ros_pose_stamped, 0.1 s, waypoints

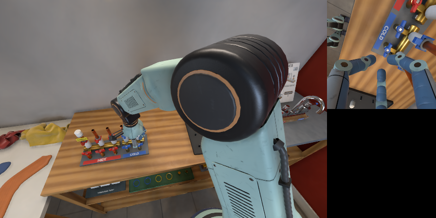R 401 265 1013, 5 0 -100, 100 -4 5, 24, tips 0 -20 147, 18 10 146, -17 10 147. Base. Head -11 45. Camera 50 195 1561, 69 -13 -71, -18 -98 0
pose: {position: {x: 0.4008, y: 0.2646, z: 1.0129}, orientation: {x: 0.720, y: 0.693, z: 0.020, w: 0.018}}
gripper: {position: 0.0244}
thumb: {thumb_x: 0.0000, thumb_y: -0.0202, thumb_z: 0.1467}
index: {index_x: 0.0175, index_y: 0.0101, index_z: 0.1461}
middle: {middle_x: -0.0175, middle_y: 0.0100, middle_z: 0.1469}
base: {forward: 0.0000, left: 0.0000, turn_left: 0.000}
head: {pan: -0.184, tilt: 0.787}

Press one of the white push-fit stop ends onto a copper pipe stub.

pose: {position: {x: 0.4011, y: 0.2645, z: 1.0127}, orientation: {x: 0.716, y: 0.698, z: 0.017, w: 0.016}}
gripper: {position: 0.0240}
index: {index_x: 0.0174, index_y: 0.0102, index_z: 0.1462}
middle: {middle_x: -0.0171, middle_y: 0.0099, middle_z: 0.1460}
base: {forward: 0.0001, left: 0.0005, turn_left: 0.000}
